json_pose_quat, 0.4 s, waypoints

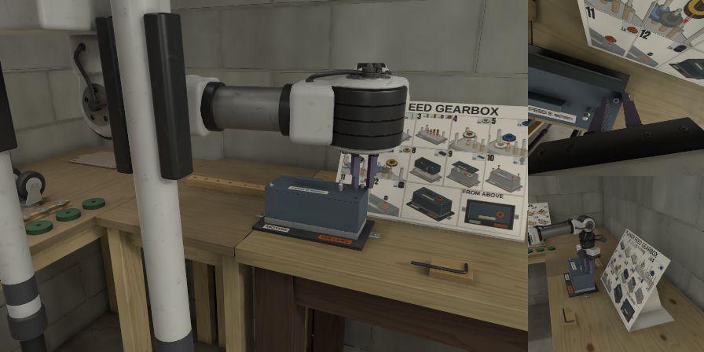R 624 -296 109, 1 0 -100, 51 -86 0, 23. Base. Camera -237 -459 399, 86 41 -31, 42 -91 -1
{"arm": {"position": [0.624, -0.296, 0.109], "rotation": [0.001, 0.964, 0.266, 0.003], "gripper": 0.023}, "base": [0.000, 0.000, 0.000]}

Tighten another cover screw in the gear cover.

{"arm": {"position": [0.624, -0.295, 0.108], "rotation": [-0.001, 0.819, 0.574, 0.003], "gripper": 0.016}}
